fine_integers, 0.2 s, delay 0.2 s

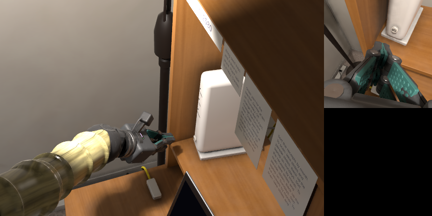R 572 390 60, 32 73 -60, 81 -54 -23, 0. Camera 907 -403 1103, -27 63 -73, 91 42 3
57237,39008,6033,-21602,-9920,-8890,0

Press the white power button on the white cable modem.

54720,34965,9363,-21618,-9933,-8853,0
